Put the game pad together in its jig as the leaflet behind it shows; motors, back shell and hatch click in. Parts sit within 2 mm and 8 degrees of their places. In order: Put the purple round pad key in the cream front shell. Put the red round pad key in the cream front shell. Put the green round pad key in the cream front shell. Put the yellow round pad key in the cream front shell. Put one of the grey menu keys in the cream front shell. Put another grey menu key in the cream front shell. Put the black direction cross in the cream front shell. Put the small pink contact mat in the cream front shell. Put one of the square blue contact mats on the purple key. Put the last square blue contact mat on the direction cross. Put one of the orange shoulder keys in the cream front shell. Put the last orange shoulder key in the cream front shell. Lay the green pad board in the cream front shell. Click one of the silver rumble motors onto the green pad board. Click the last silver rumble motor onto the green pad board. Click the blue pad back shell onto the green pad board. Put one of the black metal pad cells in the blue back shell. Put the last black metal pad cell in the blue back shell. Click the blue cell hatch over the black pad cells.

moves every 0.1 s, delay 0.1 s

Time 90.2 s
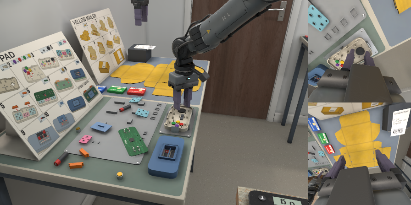C527 R486556570500600500523500597094e567511536 L526608459499600500587501549033e566501398

L466497483500510500500
L457499478500513500503
L452500476500514500500
L451500475500515500500
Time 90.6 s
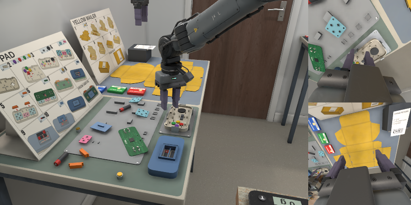C527 R486556570500600500523500597094e567511536 L510607451499600500594501534033e560502396

L451500475500515500500
L451500475500515500500
L451500476500515499500
L450500475500515500500
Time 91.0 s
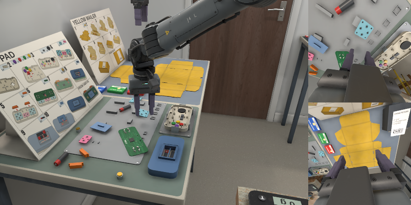C527 R486556570500600500523500597094e568511536 L488607440499600500599501511036e548505397

L451500475500515500500
L452500475500515500500
L452500477500515500500e460500502
L454500477500514500500
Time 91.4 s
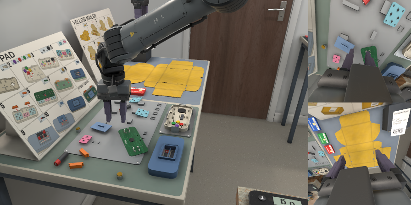C527 R486556570500600500523500597094e568511536 L466607429499600500599501487036e531506397

L463501482500511500500
L473502486499508500500
L486504492500505500500
L495504497500502500500
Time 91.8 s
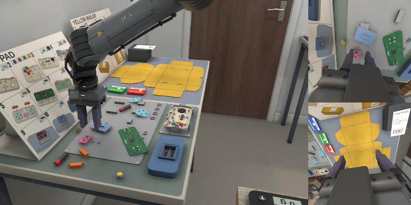C527 R486556570500600500523500597094e568511536 L452608422500600500596500473036e520504397

L500503499
L500502500
hold
hold
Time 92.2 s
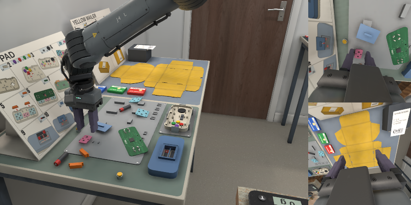C527 R486556570500600500523500597094e567511536 L450609421500600500596500471036e518504398

hold
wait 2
L500504501
L500507501501500500500
L500509501
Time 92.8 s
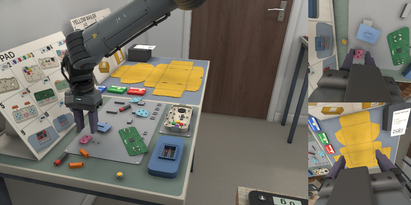C527 R486556570500600500523500597094e567511536 L450611421500600500596500471036e517504398

L500510500
L500509500
L500507500
L499505500
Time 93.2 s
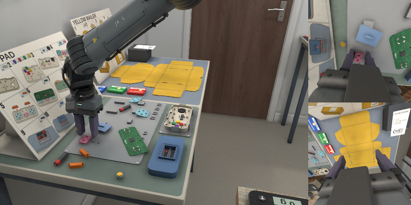C527 R486556570500600500523500597094e567511536 L450615421500600501596500471036e515504400

L499503500
hold
hold
L501500500500501500497
hold
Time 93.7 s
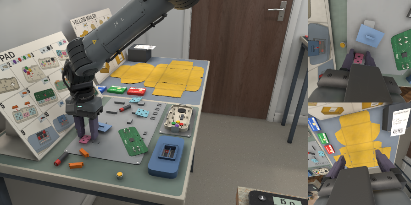C527 R486556570500600500523500597094e567511536 L450615421500600501596501471036e514504400

L500500500500500500500
L500500500500499500497
hold
L500500500500500500497
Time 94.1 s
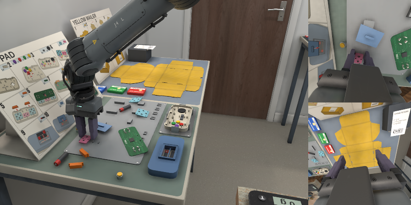C527 R486556570500600500523500597094e567511536 L450615421500600501596501471030e514504400

hold
L500500500500500500497
hold
L500500500500500500497
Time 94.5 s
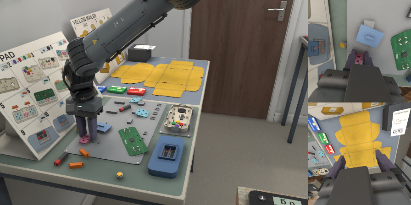C527 R486556570500600500523500597094e567511536 L450616421500600501596501471026e514504400

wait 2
L500496500
L500492500
L503488500
L508485503
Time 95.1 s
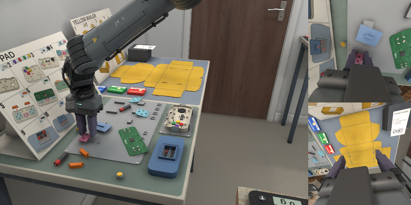C527 R486556570500600500523500597094e567511536 L451612421500600501596501471025e516504398

L519486508
L529489512
L538494515500499500500
L543498517e536501495
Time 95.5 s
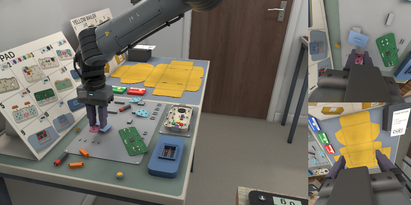C527 R486556570500600500523500597094e567511536 L460607425499600501596501471025e525505395

L545500519500499500500
L545500519
L544500518500499500500
L545500518
